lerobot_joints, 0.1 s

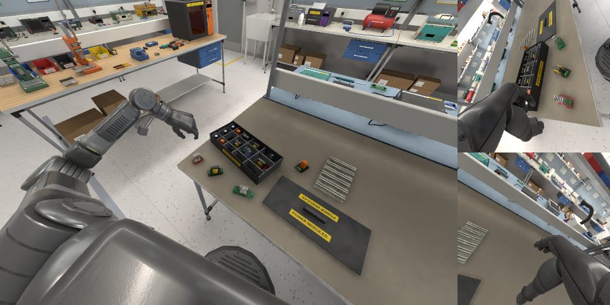R joints 136 84 -106 120 -105 95 -121, 380 -422 1174, 0 0 -100, 88 -48 0, 96, tips 15 -12 123, 21 106 124, 4 106 125, -13 107 122, -28 104 102. L joints 19 63 -6 102 90 -76 -62, 433 376 969, 25 9 -96, -31 95 1, 22, tips 16 -21 124, 15 -73 125, 6 -44 74, -10 -40 66, -22 -39 59. Torso joints 335. Base. Head 23 49. Camera 68 31 1423, 59 26 -76, 40 -92 -1
{"right_j1.pos": 136.2, "right_j2.pos": 84.2, "right_j3.pos": -106.4, "right_j4.pos": 120.3, "right_j5.pos": -104.8, "right_j6.pos": 95.4, "right_j7.pos": -120.8, "right_grip.pos": 100, "right_thumb_x.pos": 15.0, "right_thumb_y.pos": -12.0, "right_thumb_z.pos": 123.1, "right_index_x.pos": 21.1, "right_index_y.pos": 105.7, "right_index_z.pos": 124.2, "right_middle_x.pos": 4.0, "right_middle_y.pos": 106.3, "right_middle_z.pos": 125.3, "right_ring_x.pos": -12.5, "right_ring_y.pos": 106.7, "right_ring_z.pos": 121.6, "right_little_x.pos": -28.1, "right_little_y.pos": 104.4, "right_little_z.pos": 102.2, "left_j1.pos": 19.1, "left_j2.pos": 63.2, "left_j3.pos": -6.5, "left_j4.pos": 101.8, "left_j5.pos": 90.3, "left_j6.pos": -76.1, "left_j7.pos": -62.1, "left_grip.pos": 23, "left_thumb_x.pos": 15.5, "left_thumb_y.pos": -21.3, "left_thumb_z.pos": 123.9, "left_index_x.pos": 15.3, "left_index_y.pos": -72.7, "left_index_z.pos": 125.1, "left_middle_x.pos": 6.5, "left_middle_y.pos": -43.6, "left_middle_z.pos": 74.3, "left_ring_x.pos": -9.9, "left_ring_y.pos": -40.0, "left_ring_z.pos": 66.0, "left_little_x.pos": -21.5, "left_little_y.pos": -39.4, "left_little_z.pos": 59.5, "t1.pos": 334.8, "forward.pos": 0.0, "left.pos": 0.0, "turn_left.pos": 0.0, "pan.pos": 23.5, "tilt.pos": 49.0}

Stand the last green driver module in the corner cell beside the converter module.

{"right_j1.pos": 136.2, "right_j2.pos": 84.2, "right_j3.pos": -106.4, "right_j4.pos": 120.3, "right_j5.pos": -104.8, "right_j6.pos": 95.4, "right_j7.pos": -120.8, "right_grip.pos": 100, "right_thumb_x.pos": 14.9, "right_thumb_y.pos": -12.0, "right_thumb_z.pos": 123.1, "right_index_x.pos": 21.1, "right_index_y.pos": 105.6, "right_index_z.pos": 124.3, "right_middle_x.pos": 3.9, "right_middle_y.pos": 106.3, "right_middle_z.pos": 125.3, "right_ring_x.pos": -12.6, "right_ring_y.pos": 106.7, "right_ring_z.pos": 121.6, "right_little_x.pos": -28.2, "right_little_y.pos": 104.3, "right_little_z.pos": 102.2, "left_j1.pos": 21.0, "left_j2.pos": 60.4, "left_j3.pos": -10.8, "left_j4.pos": 108.8, "left_j5.pos": 88.6, "left_j6.pos": -77.4, "left_j7.pos": -54.6, "left_grip.pos": 23, "left_thumb_x.pos": 15.7, "left_thumb_y.pos": -20.7, "left_thumb_z.pos": 123.9, "left_index_x.pos": 15.3, "left_index_y.pos": -73.1, "left_index_z.pos": 125.0, "left_middle_x.pos": 6.4, "left_middle_y.pos": -43.6, "left_middle_z.pos": 74.4, "left_ring_x.pos": -9.9, "left_ring_y.pos": -40.3, "left_ring_z.pos": 65.6, "left_little_x.pos": -21.3, "left_little_y.pos": -39.5, "left_little_z.pos": 59.4, "t1.pos": 334.7, "forward.pos": 0.0, "left.pos": 0.0, "turn_left.pos": 0.0, "pan.pos": 23.4, "tilt.pos": 48.9}
